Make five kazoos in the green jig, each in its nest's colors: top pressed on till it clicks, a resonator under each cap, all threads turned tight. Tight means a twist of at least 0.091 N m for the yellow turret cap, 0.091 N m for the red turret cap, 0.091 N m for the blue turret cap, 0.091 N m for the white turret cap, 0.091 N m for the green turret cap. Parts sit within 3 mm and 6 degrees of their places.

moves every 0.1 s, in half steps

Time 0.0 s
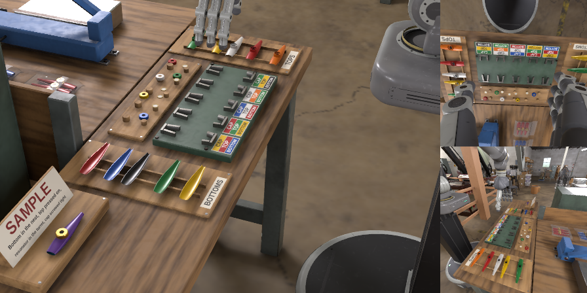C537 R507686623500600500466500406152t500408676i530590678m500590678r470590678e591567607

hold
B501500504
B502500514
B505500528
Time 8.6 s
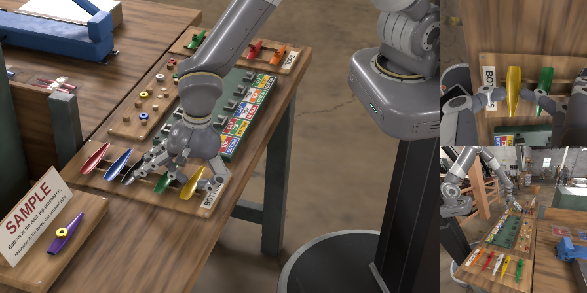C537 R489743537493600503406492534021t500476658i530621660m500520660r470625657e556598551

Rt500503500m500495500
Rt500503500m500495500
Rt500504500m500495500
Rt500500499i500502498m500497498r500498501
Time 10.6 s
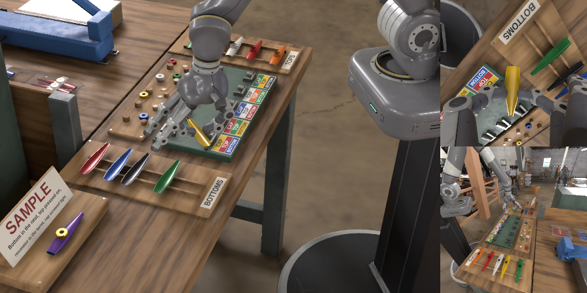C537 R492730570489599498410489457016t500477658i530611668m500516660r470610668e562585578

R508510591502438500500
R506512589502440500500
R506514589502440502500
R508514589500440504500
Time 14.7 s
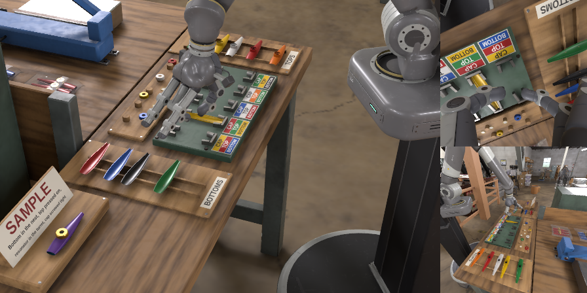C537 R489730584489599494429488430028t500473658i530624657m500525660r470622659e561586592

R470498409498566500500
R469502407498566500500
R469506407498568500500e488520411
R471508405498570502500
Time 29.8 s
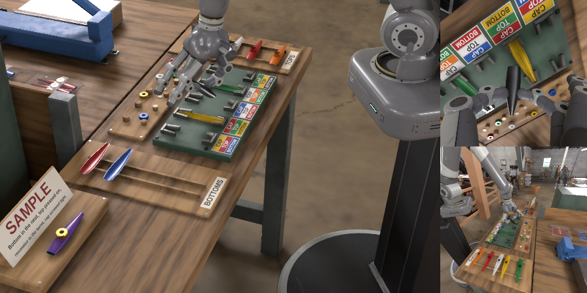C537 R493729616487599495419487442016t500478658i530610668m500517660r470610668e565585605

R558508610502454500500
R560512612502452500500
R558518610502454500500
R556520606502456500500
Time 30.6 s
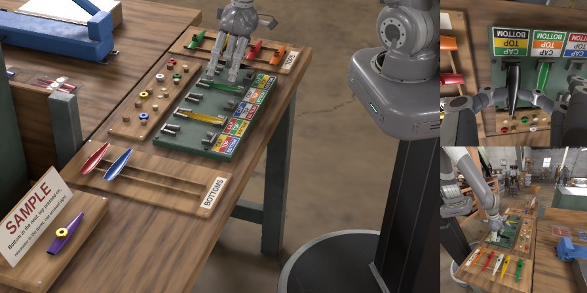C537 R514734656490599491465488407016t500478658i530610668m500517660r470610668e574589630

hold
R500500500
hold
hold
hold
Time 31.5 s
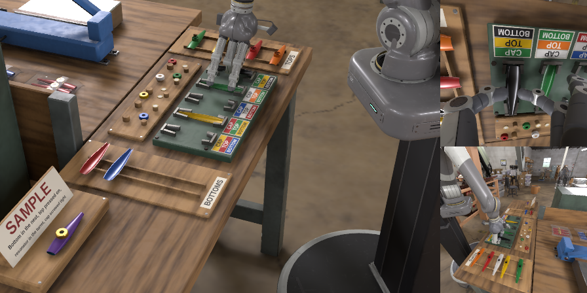C537 R514740657491599490466488407016t500478658i530610668m500517660r470610668e572592632

R500522500
R500512500m500498499
Rt500501500m500499500
Rt500499500m500501500
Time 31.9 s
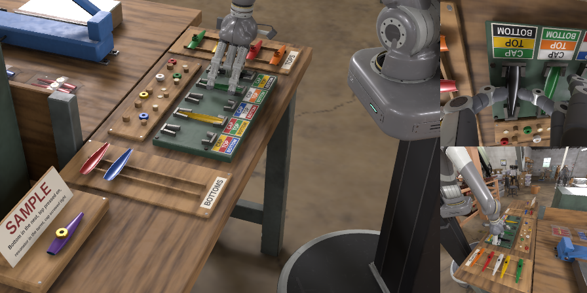C537 R514742657491599490466488407016t500478658i530610668m500517660r470610668e570593634

Rt500497500m500502500
Rt500496500m500504500
Ri500503498m500505500r500503498
Ri500509494r500509494
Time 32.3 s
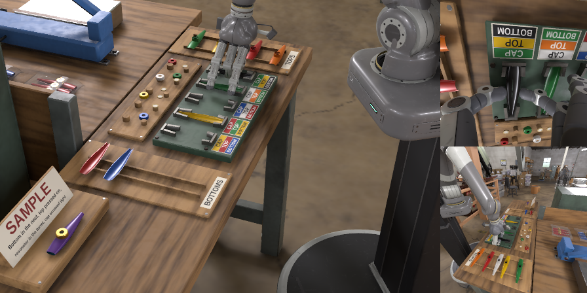C537 R515742657491599490466488407024t500475658i530611667m500522660r470611667e570593634

Ri500511492r500511492
Ri500510492r500510493
Rm500501500r500506495
Ri500504496r500504497
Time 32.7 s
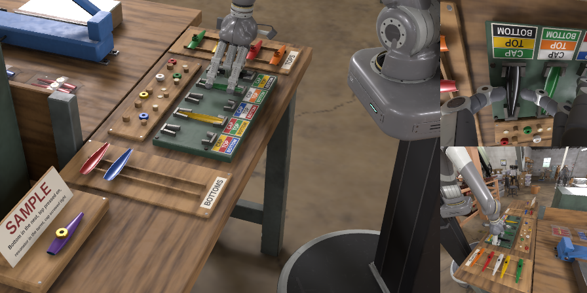C537 R515742657491599490466488407026t500474657i530623659m500523660r470623659e570593634

Rr500502498
hold
hold
R500492500
R500482498t500499500m500501500
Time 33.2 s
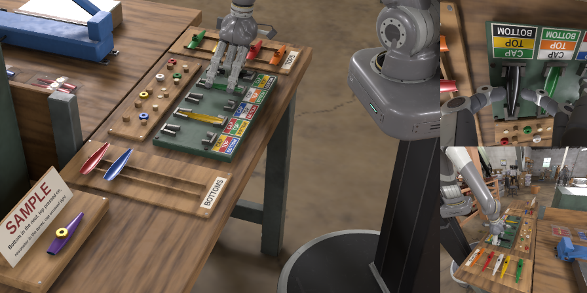C537 R514741657491599490466488407026t500474658i530624657m500524660r470624657e571593633

R495462489500504500500
R484446474500510500500m500501500
R465450443500522498500
R450464415502534498500
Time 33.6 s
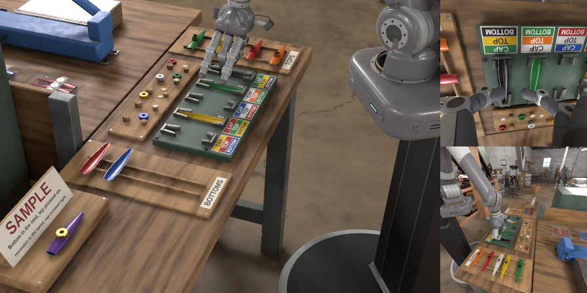C537 R511732650490599491457488410028t500473657i530624657m500524660r470624657e573588625

R441482398502540498500
R438494390500542498500
R438500388500544498500
R438500388500546498500
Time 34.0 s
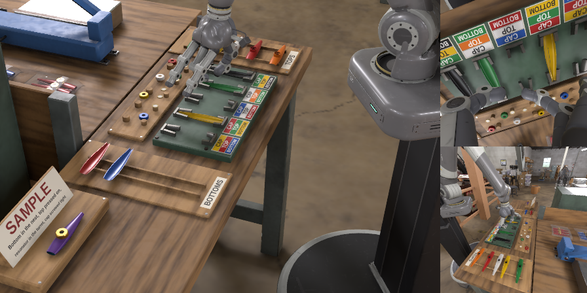C537 R497729627490599496430490429028t500473657i530624657m500525660r470624657e566586609

R438500386498544498500
R438500386498544498500
R440500388500544498500
R440500388500544498500
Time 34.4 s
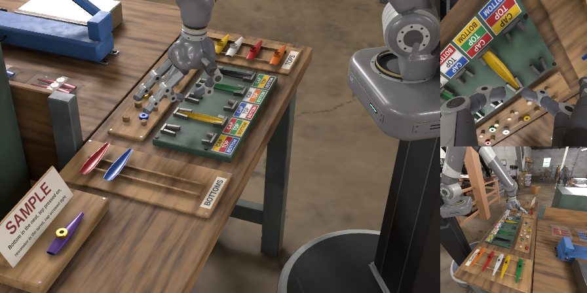C537 R485729605491600498412491453028t500473657i530624657m500525660r470624657e557588594

R438500388498544498500
R438500390498544500500
R436502392498544500500
R434502389498544500500
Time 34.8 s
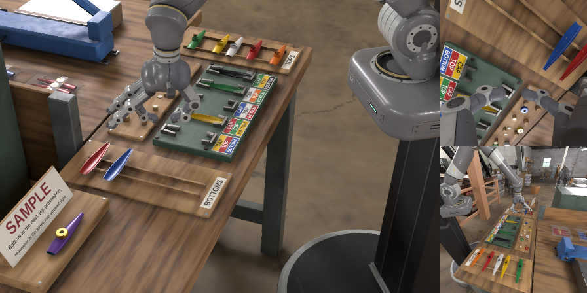C537 R471729580493600501401493486028t500473657i530624657m500525660r470624657e548595578

R430506393498544498500
R425508399498542500500
R423510417498540500500
R426508435498536500500
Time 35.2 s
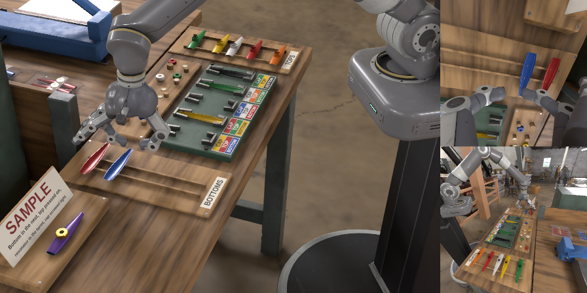C537 R453731555495600502403495524028t500473657i530624657m500525660r470624657e539609563

R445506465498522502500
R467502491500510502500
R488500503500504502500
hold
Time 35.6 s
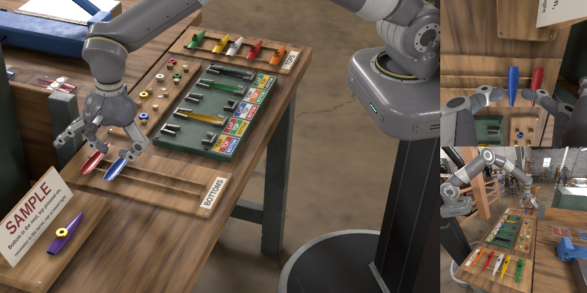C537 R445732550496600503406495535028t500473657i530624657m500525660r470624657e534616560

R500500502
hold
hold
hold
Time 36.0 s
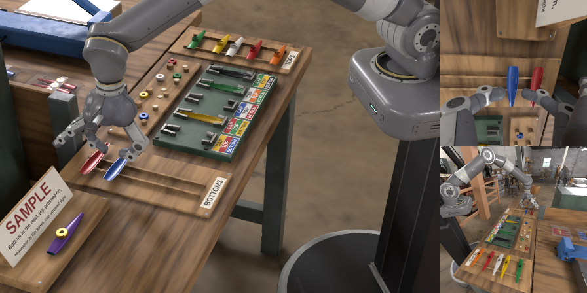C537 R445732550495600502406495535028t500473657i530624657m500525660r470624657e534616560

R500512500
R500524500
R500534502
R500538502
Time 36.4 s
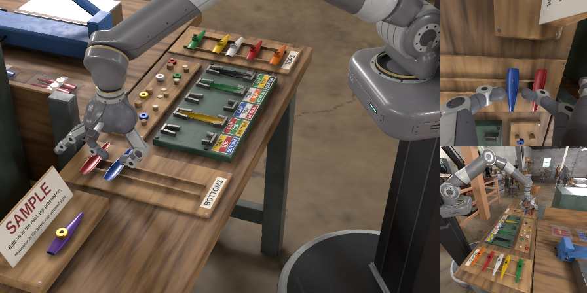C537 R445738551495600503406495535028t500473657i530624657m500525660r470624657e533618560

R500534500
R498528500
R500516502
R500506502
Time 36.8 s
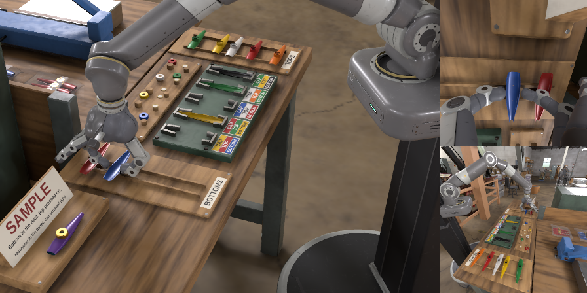C537 R444743550495600502406495535028t500473657i530624657m500525660r470624657e531621559

R500502500
Rt500504501m500495500
Rt500505501
Rt500505500m500495500
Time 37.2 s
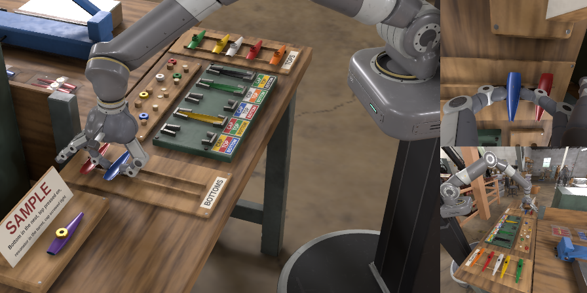C537 R444743550495600502406495535022t500476658i530624657m500521660r470624657e531622559

Rt500504500m500495500
Rt500499499i500500501m500498499
Rt500499499i500497503m500497498r500495504
Rt500501499i500494505m500497499r500493506
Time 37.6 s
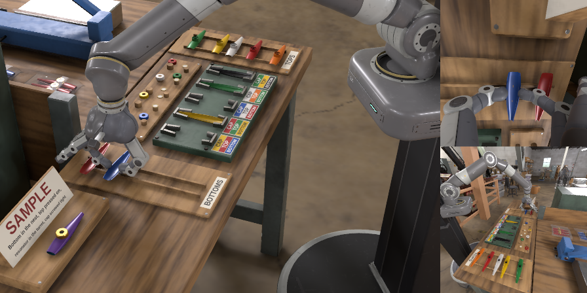C537 R444743550495600502406495535018t500477657i530623658m500518659r470622659e531621559

Ri500493506r500493506
Ri500492506r500493505
Ri500492506r500493505
hold
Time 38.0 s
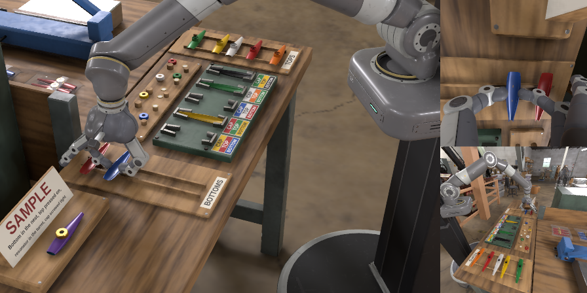C537 R444743550495600502406495535018t500477658i530615665m500518660r470614665e531621559

R500500500i500496503r500497502
R500494500
R502484502498498500500
R511460509500490500500t500502500m500497499r500499501
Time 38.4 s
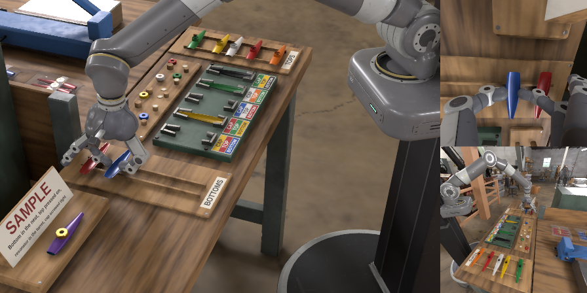C537 R445741551495600502406495533017t500478658i530611668m500518660r470611667e531620560

R524442518500478500500
R551444535502450500500t500502499
R575458553502424500500
R592478565504412498500
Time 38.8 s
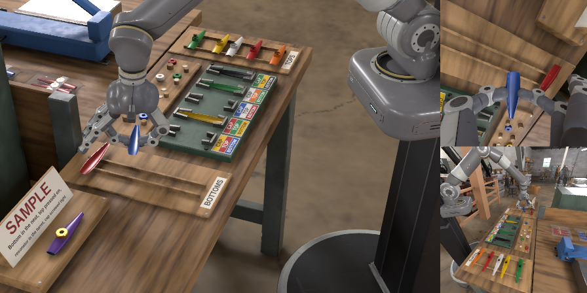C537 R458730560493600501401494489017t500478658i530611668m500518660r470610668e540605568

R600498570504404498500
R600512568504402498500
R600518570504404500500
R594520565502410500500
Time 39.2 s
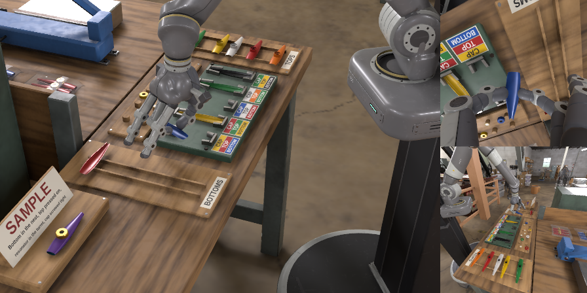C537 R480732575492600499435494425017t500478658i530611668m500518660r470610668e551592584

R581518556502420500500
R553514539502446500500
R526506519500472498500
R509502507500490498500
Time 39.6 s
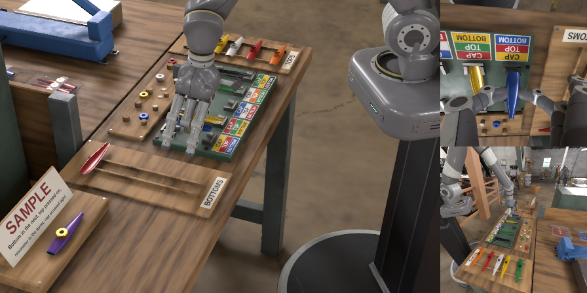C537 R490735582493600497466494406017t500478658i530611668m500518660r470610668e557589593

R502502502
hold
hold
hold
R500512502
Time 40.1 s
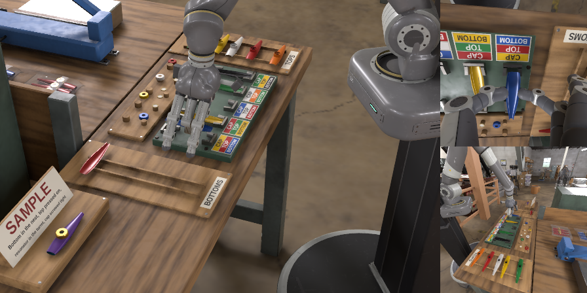C537 R490735582493600497465495406017t500478658i530611668m500518660r470610668e556589593

R500524502
R500530502
R500528502500498500500
R502520500
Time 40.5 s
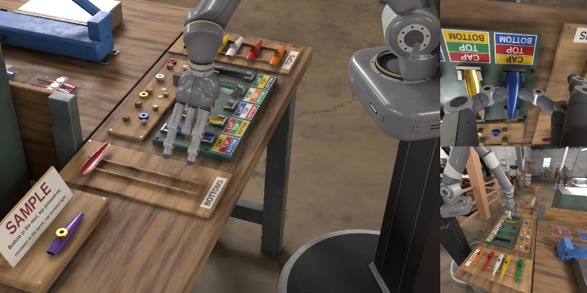C537 R490741583493600497466495406017t500478658i530611668m500518660r470610668e552592594

R500510500m500498499
R500504500t500501500m500499500
Rt500499500m500501500
Rt500497500m500502500
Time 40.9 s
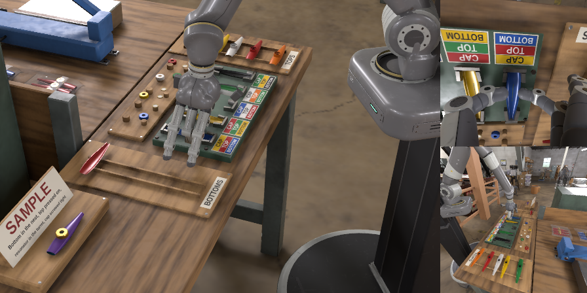C537 R490742583493600497466495406017t500478658i530611668m500518660r470610668e551592594

Rt500496500m500504500
Rt500496500i500502498m500505500r500503498
Rt500498500i500508494r500508494
Ri500511492r500511492
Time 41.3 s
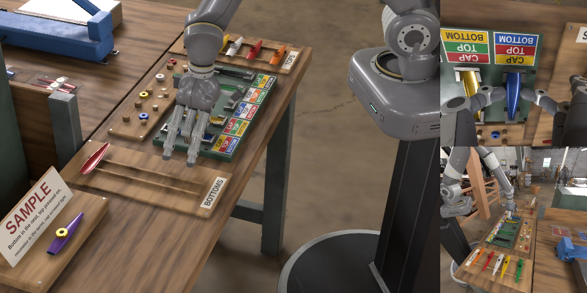C537 R490742583493600497466495406026t500474658i530615664m500523660r470615665e551592594

Ri500510492r500510492
Ri500506495r500506495
Rr500504497
Ri500502498
